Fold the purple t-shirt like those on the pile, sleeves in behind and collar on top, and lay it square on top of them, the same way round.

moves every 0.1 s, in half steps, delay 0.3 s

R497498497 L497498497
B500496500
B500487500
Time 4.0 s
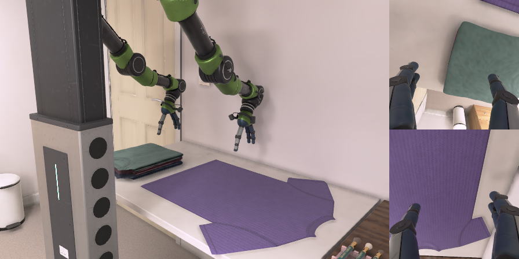C514 R557605601500600500559500581126t500425646i512574647m488574647e520519550 L468605666500600500441500419126t500575645i512426647m488426647e430519614

B500473500
B500461500
B500450499
B500443499
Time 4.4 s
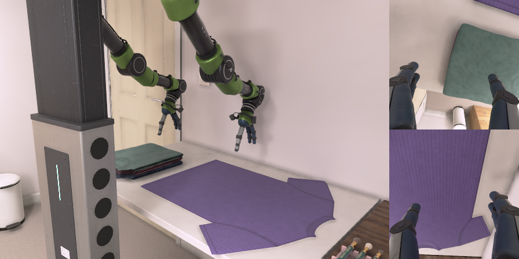C514 R559605600500600499559500581126t500425646i512574647m488574647e522519548 L469606665500600499441500419126t500575645i512426647m488426647e432519613

R503498495 B500440499
B500440500
B500444500
B500451500
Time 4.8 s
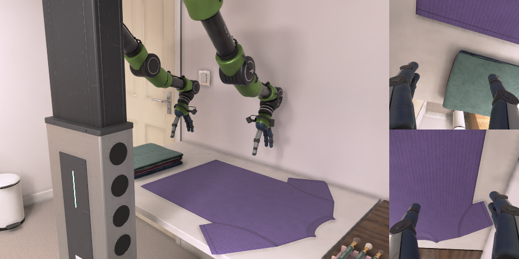C514 R578605586500600500559500581126t500425646i512574647m488574647e538519537 L488605651500600500441500419126t500575645i512426647m488426647e448519602

B500460499
B500471499
B500485500
hold
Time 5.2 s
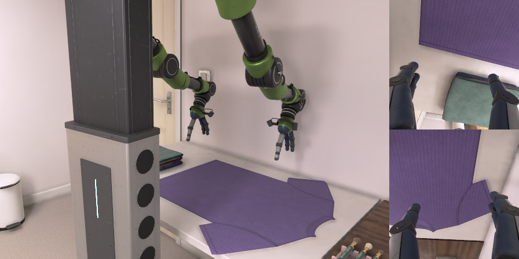C514 R597605573500600500559500581126t500425646i512574647m488574647e557518523 L507605638500600500441500419126t500575645i512426647m488426647e467519588

hold
hold
hold
hold
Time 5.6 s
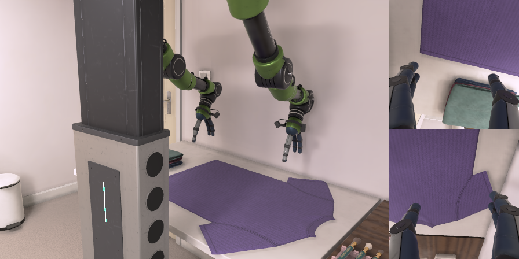C514 R601605570500600500559500581126t500425646i512574647m488574647e563518518 L512605634500600500441500419126t500575645i512426647m488426647e474519583

hold
hold
hold
hold
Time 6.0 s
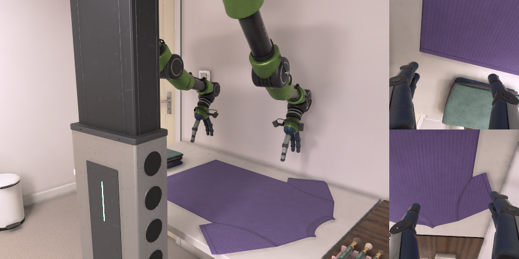C514 R600605570500600500559500581126t500425646i512574647m488574647e563518519 L510605635500600500441500419126t500575645i512426647m488426647e474519583

R496496499500498500500t500501500i500499500m500499500 L496498499500498500500t500499500i500501500m500501500
R497496497500488500500t500502501i500498501m500498501 L497498497500488500500t500497501i500502501m500502501
R499498496500478500500t500508503i500494502m500494502 L499496496500478500500t500492503i500506502m500506502
R499498496499470498500t500503501i500499501m500499501 L499496496500468500500t500497501i500502501m500502501
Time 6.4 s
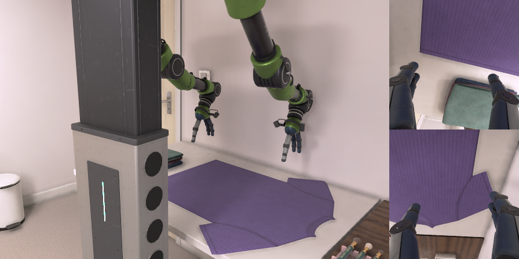C514 R601605570500600500559500581126t500425646i512574647m488574647e563518518 L511605635500600500441500419126t500575645i512426647m488426647e474519583

R497498497500466500500t500510503i500493502m500493502 L497496497500464500500t500490503i500508502m500508502
R497496497500462500500t500498498i500500499m500500499 L497498497500462500500t500501498i500500499m500500499
R497496497500462500500t500500497i500499498m500499498 L498498499499462498500t500500498i500501499m500501499
R497496497502460499500t500498497i500500498m500500498 L498498499499460498500t500502497i500500498m500500498
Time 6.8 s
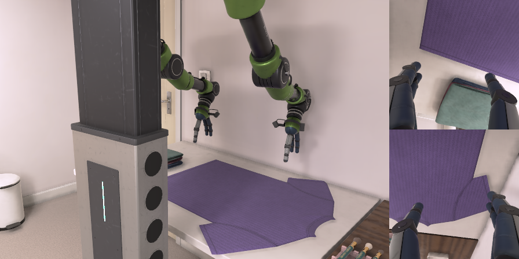C514 R601605570500600500548500588123t500430647i512570648m488570648e562518519 L511605635500600500452500412123t500570647i512430648m488430648e473519584

R498498499502460499500t500502499i500498499m500498499 L499498498499460498500t500498499i500502499m500502499
R499498496499460498500t500503500i500496500m500496500 L499498498500460500500t500497499i500503499m500503499
R499498498499460498500t500507502i500496501m500496501 L499496498500458500500t500495502i500503501m500503501
R499496498499458498500t500503500i500498500m500498500 L500496500500458500500t500485502i500511502m500511502
